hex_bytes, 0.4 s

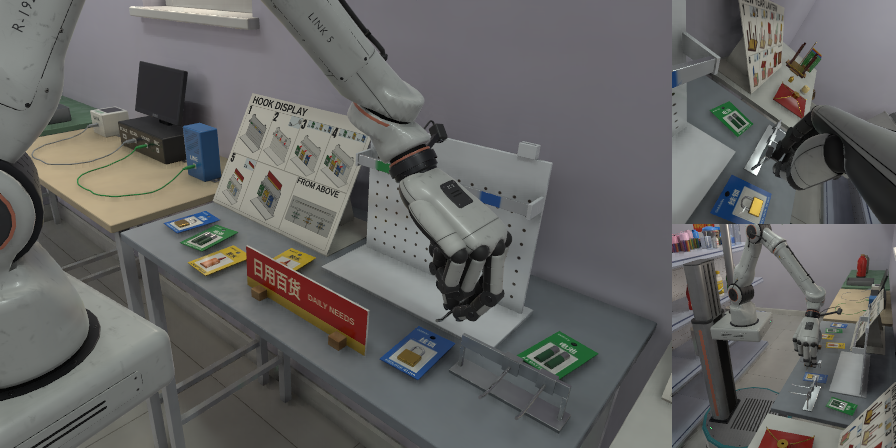R 180 412 614, 0 100 -1, 72 -1 -69, 0, tips 21 55 176, 33 76 178, 8 77 178, -14 58 81, -31 59 73. Base. Camera 542, 1 43 90, 100 -1 0

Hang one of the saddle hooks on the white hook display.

9963F35D17F2752809FFF8008008008008008008008008007F48167EF7FB80C7F8800800800
